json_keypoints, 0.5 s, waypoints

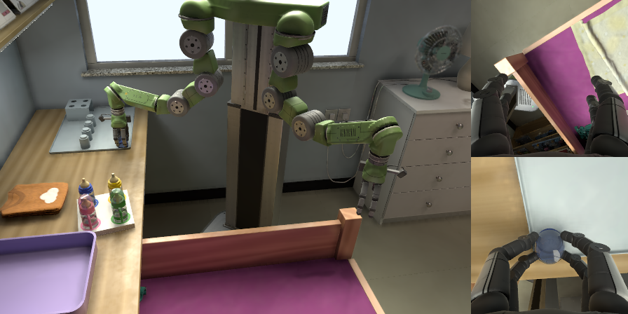R 182 -574 32, 0 0 -100, -83 -56 0, 33, tips 18 -24 147, 18 25 147, -18 25 147, -18 -25 147. L 253 568 194, 0 0 -100, 99 13 0, 126, tips 18 74 147, 18 -74 147, -18 -74 147, -18 74 147. Base. Camera 1335 629 977, -75 -38 -54, -47 88 3
{"right": {"points": [181.8, -573.2, 151.9, 203.7, -558.6, 31.9, 159.6, -588.4, 32.0], "thumb": [18.4, -24.0, 147.1], "index": [18.4, 25.3, 147.3], "middle": [-18.4, 25.5, 147.4], "ring": [-18.4, -25.4, 146.8]}, "left": {"points": [253.0, 567.9, 314.3, 325.4, 577.6, 194.3, 180.5, 558.6, 194.3], "thumb": [18.4, 74.0, 146.6], "index": [18.4, -74.1, 146.5], "middle": [-18.4, -74.1, 146.5], "ring": [-18.4, 74.1, 146.5]}, "base": [0.0, 0.0, 0.000]}

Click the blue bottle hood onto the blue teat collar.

{"right": {"points": [181.7, -571.5, 150.2, 195.1, -562.7, 30.2, 168.0, -581.0, 30.3], "thumb": [18.5, -7.3, 139.8], "index": [18.4, 0.3, 136.9], "middle": [-18.4, 0.4, 136.9], "ring": [-18.4, -1.5, 136.8]}, "left": {"points": [253.0, 568.2, 314.1, 325.4, 577.9, 194.1, 180.5, 558.9, 194.1]}}
